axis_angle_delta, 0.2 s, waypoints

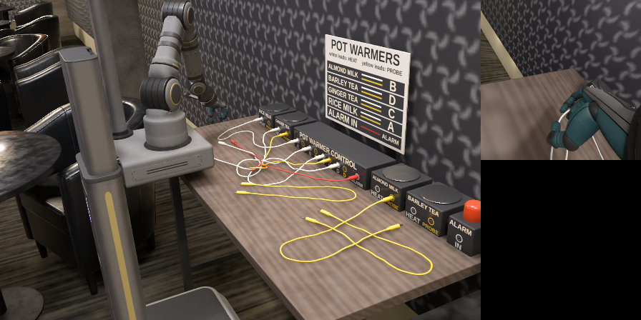R 347 321 867, -4 10 -99, 95 30 0, 11, tips 14 23 90, 14 57 92, 5 37 62. Base. Camera -287 -1446 1513, 34 85 -40, 91 -40 -7

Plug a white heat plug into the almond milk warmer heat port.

position: 0.0 -0.1 0.0; rotation: -0.78 -0.08 -0.63 0.2; gripper: 1.1; thumb: 0.0 0.0 0.0; index: 0.0 0.0 0.0; middle: 0.0 0.0 0.0
base: -1.4 -12.8 0.0
